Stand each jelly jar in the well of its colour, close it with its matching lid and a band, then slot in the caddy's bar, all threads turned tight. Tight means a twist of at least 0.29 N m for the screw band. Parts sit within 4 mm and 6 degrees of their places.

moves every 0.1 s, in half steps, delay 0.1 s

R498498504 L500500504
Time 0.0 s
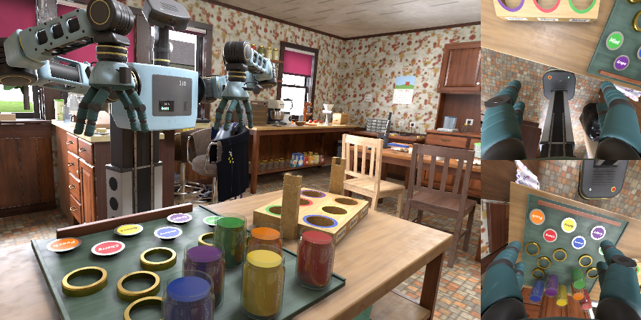C511 R432518419500600500557500582112t519434631i519566631m481566631r481434631e364485445 L495520502500600500443500418112t519566631i519434631m481434631r481566631e522476573

B502499505
B508496518
L500498502 B517493536
B524490552
R508502497 B529489563
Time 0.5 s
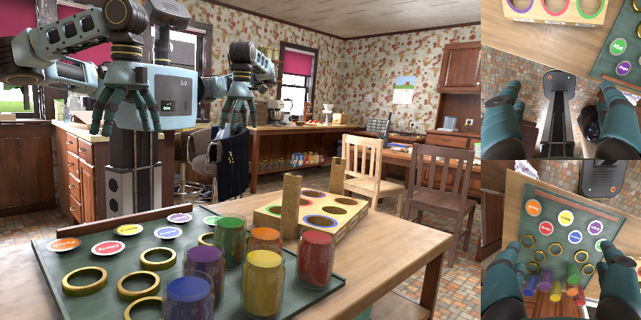C511 R444517417500600500552500586112t519434631i519566631m481566631r481434631e372485440 L501520504500600500448500414112t519566631i519434631m481434631r481566631e523476575

B531488567
B531488566
B527489559
B522492547
B514495530
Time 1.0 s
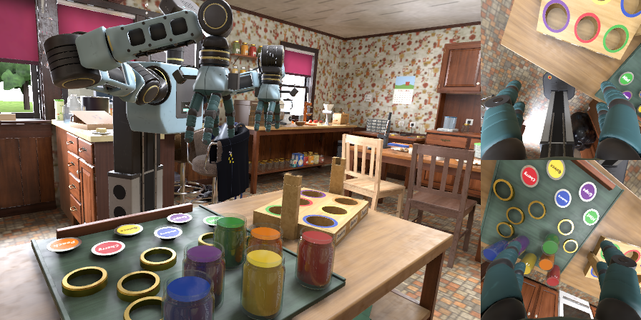C511 R490518415500600500529500596112t519434631i519566631m481566631r481434631e417485419 L525520513500600500471500404112t519566631i519434631m481434631r481566631e528476589

B506498513
hold
hold
hold
hold
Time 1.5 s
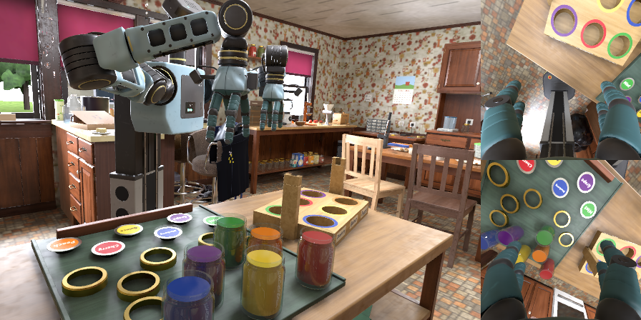C511 R493517416500600500527500596112t519434631i519566631m481566631r481434631e421485417 L526520514500600500473500404112t519566631i519434631m481434631r481566631e528476590

hold
hold
hold
hold
hold
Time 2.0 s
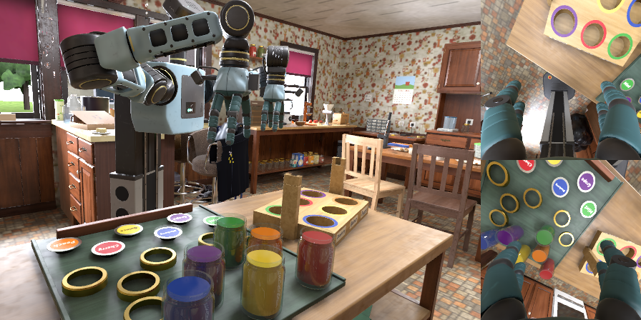C511 R494518415500600500527500596112t519434631i519566631m481566631r481434631e421485417 L526520514500600500473500404112t519566631i519434631m481434631r481566631e528476590

hold
R500496502t500501500i500499500m500499500r500501500 L498500504
R508482497500500498500t500512500i500488500m500488500r500512500 L497500510
R519466489498498496500 L491498519
R546456470497496492500t500511500i500489500m500489500r500511500 L486498531
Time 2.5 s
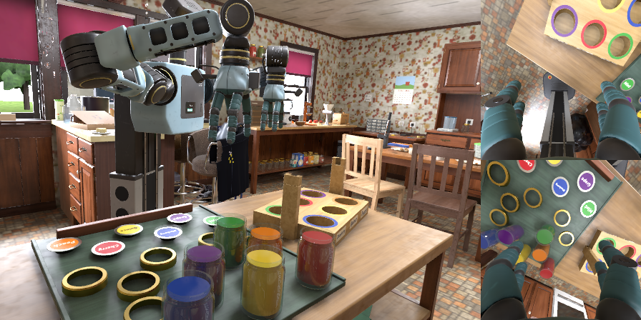C511 R495516415500600500527500596103t519441632i519560632m481560632r481440632e421485417 L526520515500600500473500404112t519566631i519434631m481434631r481566631e528476590

R571456455497494488500t500510499i500490499m500490499r500510499 L483498539
R592466441495494484500t500504501i500494501m500494501r500506501 L482500548
R601480434495494482500t500517500i500475500m500475500r500525500 L480500554
R605496430494492480500t500504500i500494500m500494500r500506500 L478500556
R603508430494492480500t500517499i500475498m500475498r500525498 L476498558
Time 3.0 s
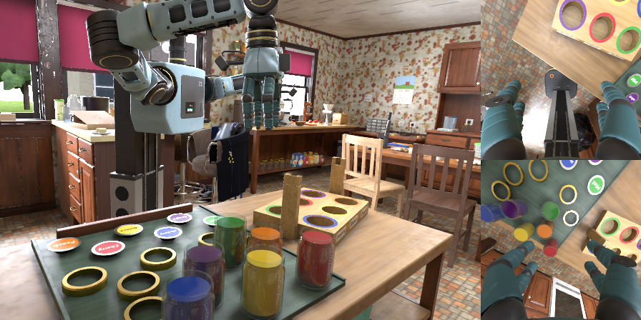C511 R514509402510599499522499597063t519459632i519538632m481538632r481462632e436472420 L523520525500600500473500404112t519566631i519434631m481434631r481566631e529476600

R595524437493494481500t500494499i500509499m500509499r500491499 L476498556
R582540444493494483500 L476498558
R561562459 L476500558
R540582473495498490500 L476500558
R525604484 L478498556
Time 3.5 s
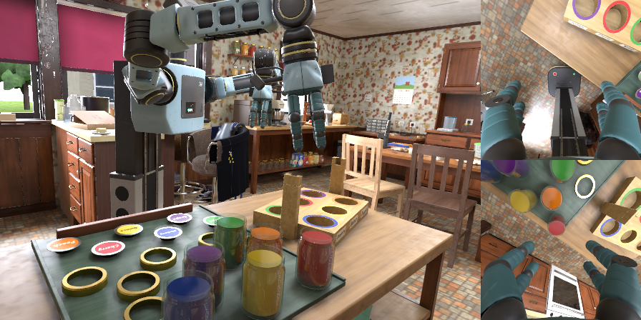C511 R531517391519598497518499598075t519454631i519545632m481545632r481455632e449472422 L518520535500600500473500404112t519566631i519434631m481434631r481566631e528477609

R517618487498500494500 L478498556
R515624489500498494500 L478498552
R515622489 L480500548
R512604493 L485500539
R508580493498500496500 L488500531
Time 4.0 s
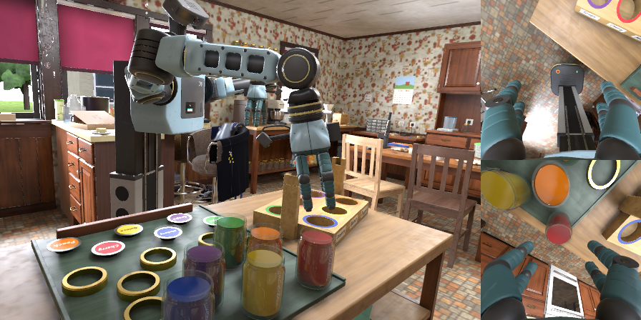C511 R535542387523597497517499599077t519453631i519547631m481547631r481453631e453481422 L514520546500600500473500404112t519566631i519434631m481434631r481566631e526478620

R504546498 L492500521
R500520500
hold
hold
hold
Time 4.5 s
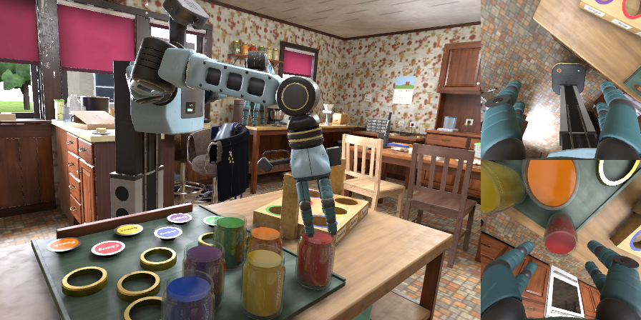C511 R536550386524597496517500599078t519453631i519547631m481547631r481453631e454485422 L513520549500600500473500404112t519566631i519434631m481434631r481566631e525478623

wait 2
R496496506 L498498504
hold
R496496506
hold
L498500504
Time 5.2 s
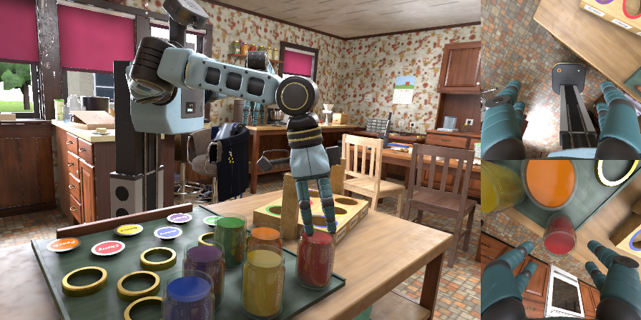C511 R536550387524597496517500599078t519453631i519547631m481547631r481453631e454485421 L513520549500600500473500404112t519566631i519434631m481434631r481566631e525478624

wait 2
R498510502
R498524502
R498540502
R498548502
R498550502
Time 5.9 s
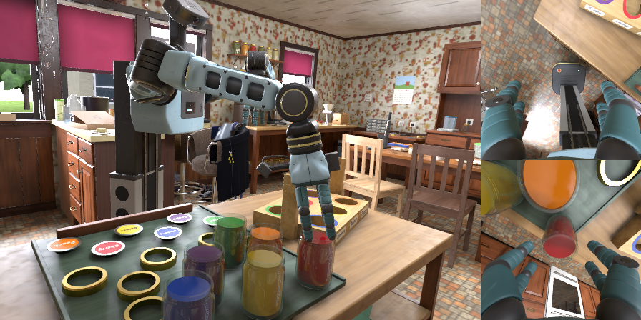C511 R536554387524597496517500599078t519453631i519547631m481547631r481453631e455486421 L513520549500600500473500404112t519566631i519434631m481434631r481566631e525478624

R496548502
R498538504
R496528504
R498514504
hold
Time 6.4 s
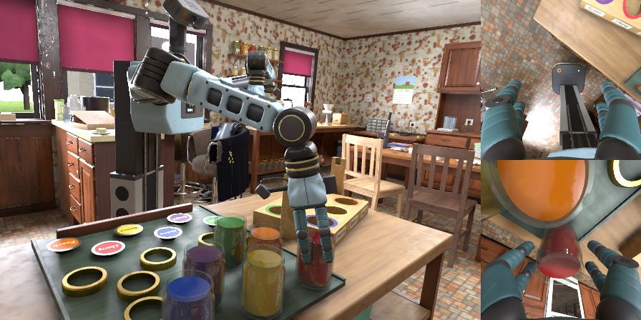C511 R536564387524597496517500599078t519453631i519547631m481547631r481453631e456490422 L513520549500600500473500404112t519566631i519434631m481434631r481566631e525478624

R498500502
hold
hold
R498498502500498500500t500505501i500496500m500496500r500504500
R498498502500496500500t500513501i500489500m500489500r500511500
R498496502500494500500t500512500i500489500m500489500r500511500
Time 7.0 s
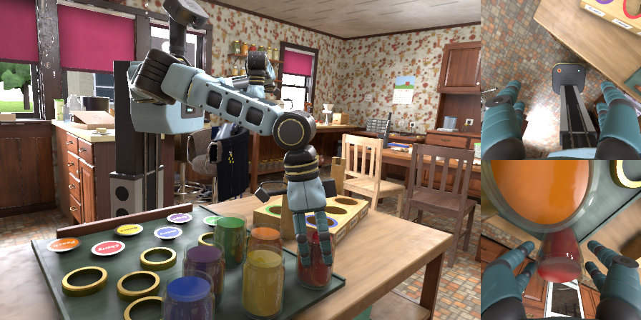C511 R536565387524597496516500599070t519458632i519544631m481544631r481456631e456490422 L513520549500600500473500404112t519566631i519434631m481434631r481566631e525478624

R498496502500494500500t500511500i500489500m500489500r500511500
R498498504500494500500t500498500i500489500m500489500r500511500
R498498504500494500500t500507499i500490499m500489499r500510499
R498496504t500516496i500479495m500477495r500522495
R498490504t500524494i500470491m500468491r500534490
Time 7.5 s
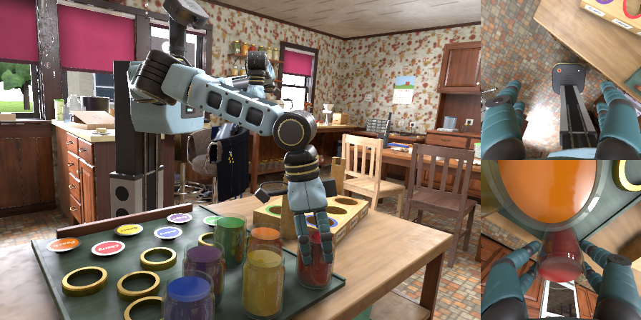C511 R536565387524597497512500599053t519465631i519534631m481535632r481464632e457491422 L513520549500600500473500404112t519566631i519434631m481434631r481566631e524478624

R503476514i500470491m500468490e502486502
R510458529e502474502
R520444559
R530436584500502500500
R536434606e506476504
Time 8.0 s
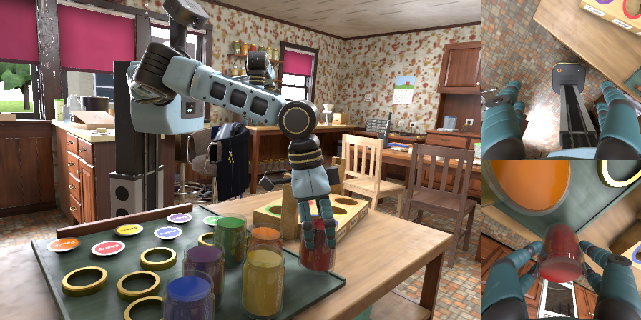C511 R540557394524597497512500599051t519467631i519534631m481535631r481465631e456485422 L513520549500600500473500404112t519566631i519434631m481434631r481566631e524479624

R539438613500502500500e513480507
R535450622500502500500e517478511
R532462626e525472516
R526470630500502500500e527474518
R522474633e530476520
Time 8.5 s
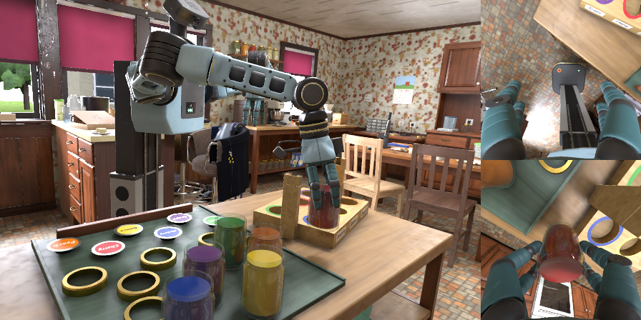C511 R548548420524597496514500599051t519467631i519534631m481535631r481465631e459480424 L513520549500600500473500404112t519566631i519434631m481434631r481566631e525478624

R514478633e532478522
R510480636502502500500
R502486634
R498492635
R492506633500502500500
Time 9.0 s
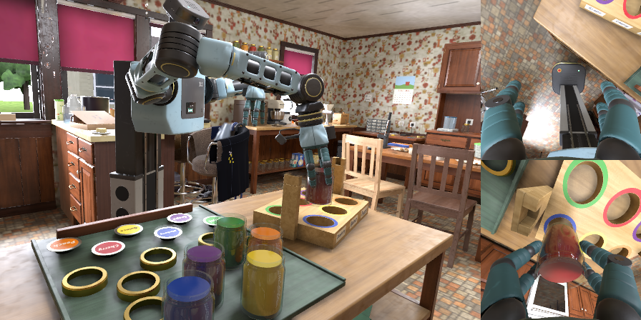C511 R550545448524597496515500599051t519467631i519534631m481535631r481465631e465475429 L513520549500600500473500404112t519566631i519434631m481434631r481566631e525478624

R486518633
R480526628
R477528622e543492537
R478526600502500500500e537494533
R482524576e530498528
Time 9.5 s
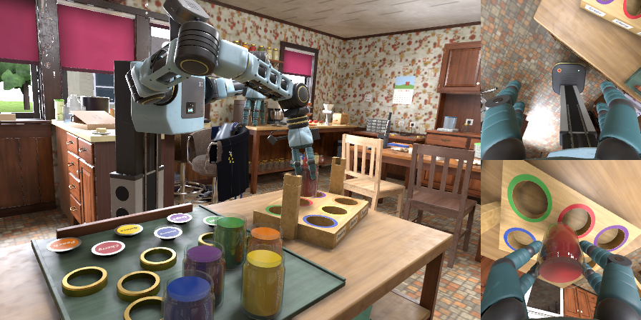C511 R547551475524597495517501599051t519467631i519534631m481535631r481465631e474473436 L513520550500600500473500404112t519566631i519434631m481434631r481566631e525478624

R487516543e517502517
hold
hold
hold
hold
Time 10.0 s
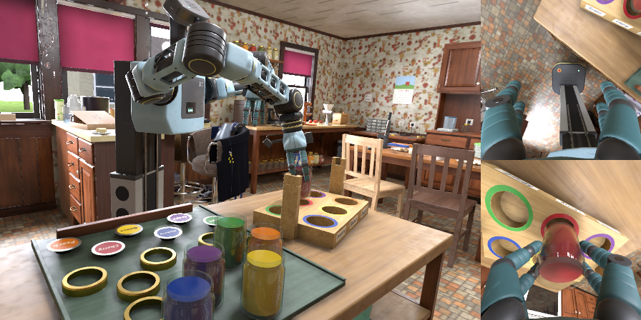C511 R546553480524597496516500599051t519467631i519534631m481535631r481465631e476473438 L513520550500600500473500404112t519566631i519434631m481434631r481566631e524478624

hold
hold
hold
R496496498
hold
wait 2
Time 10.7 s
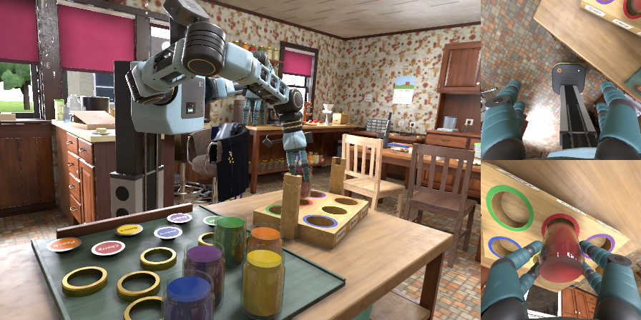C511 R546553480524597496516500599051t519467631i519534631m481535631r481465631e476473438 L513520550500600500473500404112t519566631i519434631m481434631r481566631e524478624

hold
R498504502500502498500
R498512502t499520495i501469490m501468490r501532490
R496520500
R496522500
R496524500
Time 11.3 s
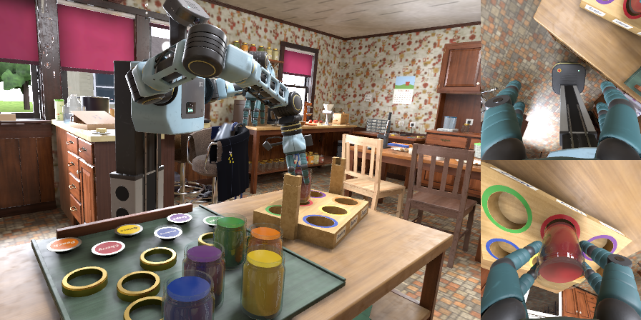C511 R546556480524597496517500599051t519467631i519534631m481535631r481465631e476474438 L513520550500600500473500404112t519566631i519434631m481434631r481566631e524478624

R498526500
R498528500
R496530502
R496524502
R496518502
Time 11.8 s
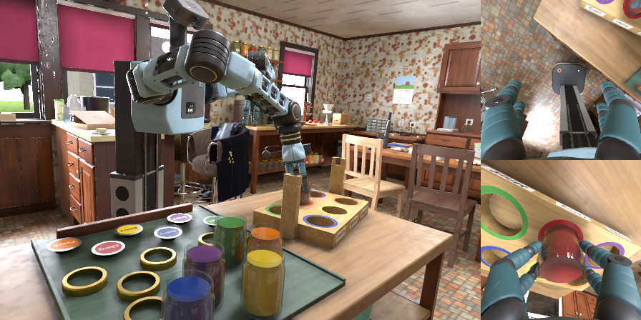C511 R546563480524597496517500598051t519467631i519534631m481535631r481465631e478478439 L513520550500600500473500404112t519566631i519434631m481434631r481566631e524478624

R498508500
hold
Ri501470491m501468490r501532491
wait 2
R498504502t500510499i501484497m501483497r501517497
Rt500501500i500499500m500501500r500500499
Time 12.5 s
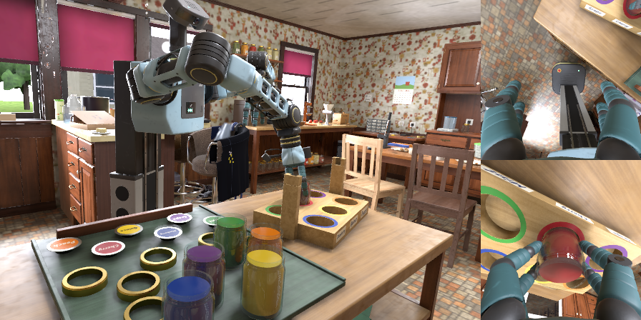C511 R546564480524597496517500598051t519466631i519534631m481535631r481465631e478478439 L513520550500600500473500404112t519566631i519434631m481434631r481566631e525478624

R496502502t500498500i500502500m500502500r500498500
R496494502t500496500i500504500m500504500r500496500
R498474502t500490500i500511500m500510500r500491500
R498450498t500487500i500513500m500513500r500488500
R491426489t500491500i500509500m500509500r500491500
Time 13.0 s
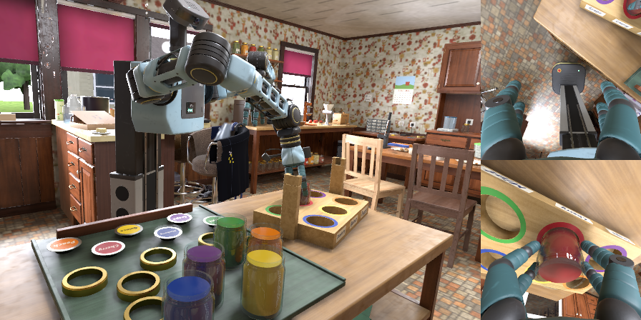C511 R546562480524597496517500598066t519459631i519540631m481541631r481458631e478477438 L513520550500600500473500404112t519566631i519434631m481434631r481566631e524479624

R482410477500500502500t500497500m500504500r500496500e464462481
R471402456500500504500e450462470
R461402439500500506500r500501500e437466463
R450418420501500508500
R441438406501500510500
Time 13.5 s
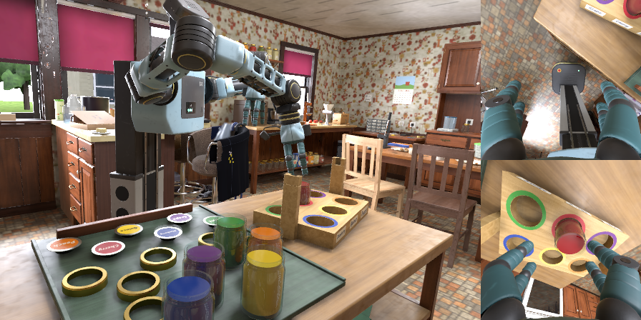C511 R542545474523597496517500598078t519453631i519547631m481548632r481452631e469470433 L513520550500600500473500404112t519566631i519434631m481434631r481566631e524478624

R434462395501500512500
R431478387501500512500
R429492385501500512500
R427502385501500512500
R427514387501500512500
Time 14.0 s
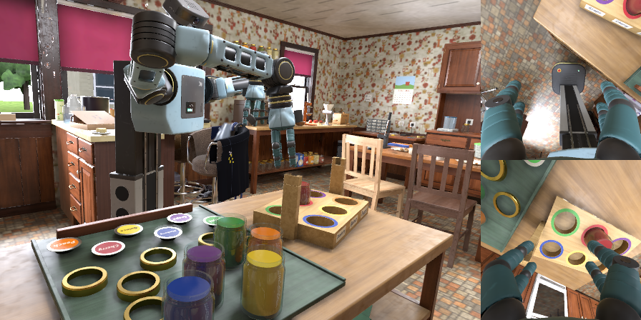C511 R527536449516599498517500599078t519453631i519547631m481548632r481453631e446475421 L513520550500600500473500404112t519566631i519434631m481434631r481566631e524478624

R429524387501502512500
R429530387501502512500
R429534387501500512500
R429534387499500512500
R429534389499500510500
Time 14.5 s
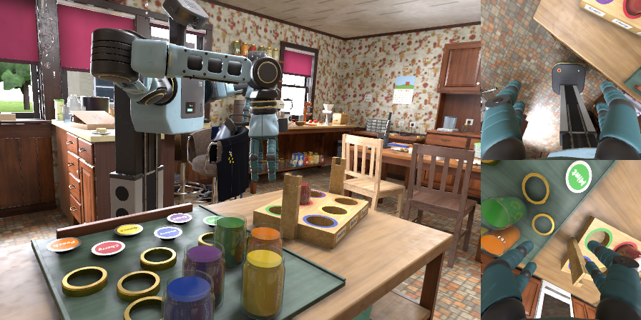C511 R512542425508600500517499599078t519453631i519547631m481548632r481453631e430485417 L513520549500600500473500404112t519566631i519434631m481434631r481566631e525478624

R432534391499500510500
R434532395499500510500
R443530412499500510500
R457528433
R473518462
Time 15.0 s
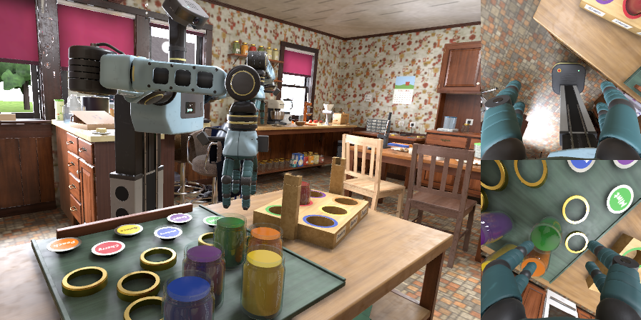C511 R500548404502600500517499599078t519453631i519547631m481548632r481453631e423490417 L513520549500600500473500404112t519566631i519434631m481434631r481566631e525478624

hold
hold
hold
hold
hold
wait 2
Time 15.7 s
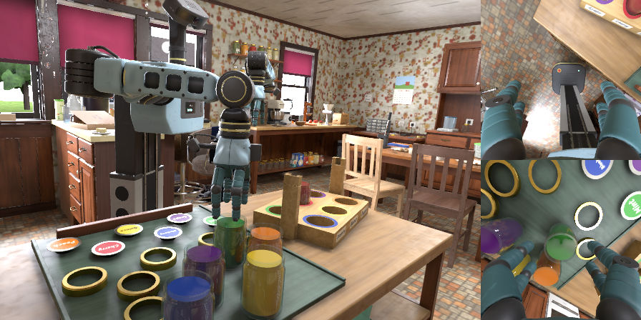C511 R496551399500600500517500599078t519453631i519547631m481548632r481453631e422491417 L513520549500600500473500404112t519566631i519434631m481434631r481566631e525478624

R500498504
hold
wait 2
R496512502
R496526504502502500500
R496542504
